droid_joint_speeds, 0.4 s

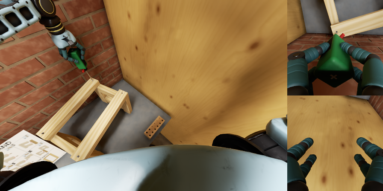R joints 157 3 -118 64 130 -105 -4, 442 -62 1558, 35 -28 -90, 64 77 1, 78, tips 19 -47 131, 19 47 131, -19 47 131, -19 -47 131. L joints 107 35 -108 61 106 -88 -27, 599 277 1249, 4 -1 -100, -64 76 -3, 16, tips 20 15 128, 19 -17 129, -19 -17 129, -19 17 129. Torso joints 911. Base. Camera 116 -10 1596, 51 -7 -86, -13 -99 0

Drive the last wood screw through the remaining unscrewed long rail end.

[0.00, 0.00, 0.00, 0.00, 0.00, 0.00, 0.00, 0.31, 0.000, 0.000, 0.000, 0.000, 0.000, 0.000, 0.000, 0.000, 0.000, 0.000, 0.000, 0.000, -0.01, 0.00, 0.00, 0.00, 0.00, 0.01, 0.00, 0.99, 0.000, 0.000, 0.000, 0.000, 0.000, 0.000, 0.000, 0.000, 0.000, 0.000, 0.000, 0.000, 0.000, 0.000, 0.000, 0.000]
